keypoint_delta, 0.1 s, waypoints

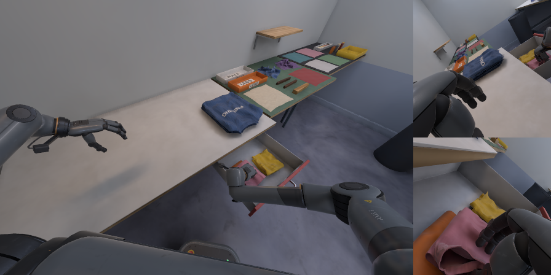R 206 727 358, 9 99 7, 78 -11 62, 35, tips 17 21 123, 26 73 124, 6 72 124, -15 72 121. L -366 427 351, 25 96 7, -75 24 -61, 70, tips 17 -4 124, 27 -90 125, 6 -90 125, -16 -90 121. Base. Head 9 49. Camera 1436, 0 75 66, 100 0 0

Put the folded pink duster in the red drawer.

R500499501487499489501501500t500495500i500505500m500506500r500506500 L502499499499500504493503498t500500500i500500500m500500500r500500500 B500500500 E502498
